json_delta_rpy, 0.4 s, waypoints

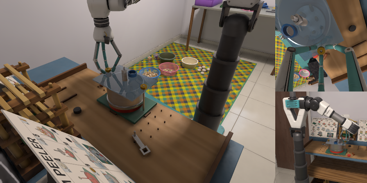R 423 -399 164, 0 0 -100, 50 -87 0, 31, tips 0 -22 199, 19 11 199, -19 12 199. Base. Camera 866 172 567, -60 -53 -60, -65 76 -2

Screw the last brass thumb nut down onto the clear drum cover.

{"arm": {"position": {"x": -0.7, "y": -0.1, "z": 0.2}, "rotation": {"roll": 0.0, "pitch": 0.0, "yaw": 63.6}, "grip": 0.19, "thumb": {"thumb_x": 0.0, "thumb_y": -1.0, "thumb_z": 0.0}, "index": {"index_x": -0.1, "index_y": 0.0, "index_z": -0.1}, "middle": {"middle_x": -0.8, "middle_y": -0.1, "middle_z": 0.0}}, "base": {"forward": 0.2, "left": -0.1, "turn_left": 0.0}}
